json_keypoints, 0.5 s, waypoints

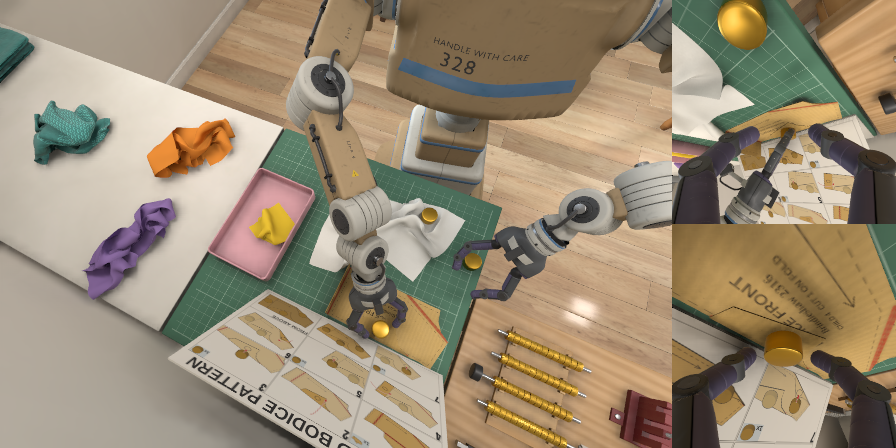R 640 -105 807, 45 27 -85, -52 85 0, 52, tips 0 -35 146, 0 34 146. L 511 43 869, 42 -49 -77, 76 65 0, 46, tips 0 32 146, 0 -31 146. Base. Camera 674 -141 1522, -32 -15 -94, -24 97 -7
{"right": {"points": [586.2, -137.7, 909.0, 659.1, -135.4, 807.2, 621.7, -74.2, 807.1], "thumb": [0.0, -34.8, 146.5], "index": [0.0, 33.5, 146.4]}, "left": {"points": [460.9, 101.4, 960.9, 536.1, 64.1, 869.0, 485.6, 21.2, 869.0], "thumb": [0.0, 31.6, 145.7], "index": [0.0, -31.3, 146.1]}, "base": [0.0, 0.0, 0.000]}

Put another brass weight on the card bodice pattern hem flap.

{"right": {"points": [524.2, -139.9, 956.0, 591.6, -117.8, 852.9, 538.2, -71.2, 852.4], "thumb": [0.0, -33.9, 145.5], "index": [0.0, 33.4, 146.5]}, "left": {"points": [460.6, 100.9, 961.3, 535.9, 63.8, 869.3, 485.2, 20.7, 869.2], "index": [0.0, -31.4, 146.1]}}
